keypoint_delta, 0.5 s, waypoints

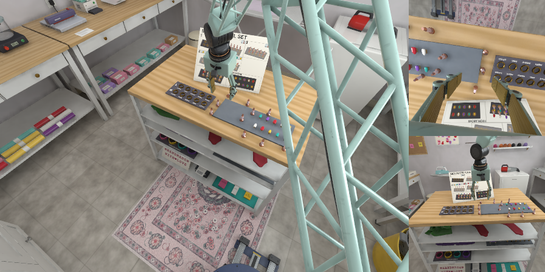R 93 661 785, 12 98 18, -86 1 51, 97. Camera 777, 0 80 60, 100 0 0

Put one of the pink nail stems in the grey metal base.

R481522511442500540557497472
